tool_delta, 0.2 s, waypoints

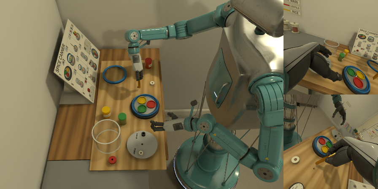R -26 1053 946, 0 100 0, 14 0 -99, 3, tips 15 38 124, 24 57 125, 6 56 125. L 81 1028 658, -43 57 69, 85 0 53, 80, tips 15 0 125, 21 -94 126, 4 -94 125. Base. Camera 1180, -1 79 62, 100 1 0

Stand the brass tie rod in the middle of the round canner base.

R508555478500500465497t501512496i498493497m500495498 L500500500500500500499t499500500i500500500m500501500 B500500500
